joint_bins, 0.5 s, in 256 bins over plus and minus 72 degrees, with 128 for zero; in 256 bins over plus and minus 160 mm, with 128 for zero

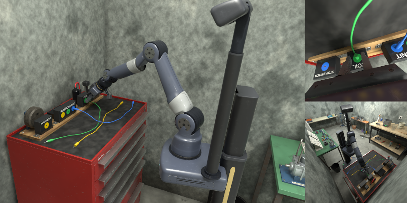R joints 25 42 77 21 24 -30, 653 -238 59, 62 -13 -78, 19 98 -1, 32. Torso joints 538. Base. Camera 118 1097 695, 10 -91 -41, -99 -15 8

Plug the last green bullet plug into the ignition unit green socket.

130 123 129 135 134 118 73 128 128 128 128
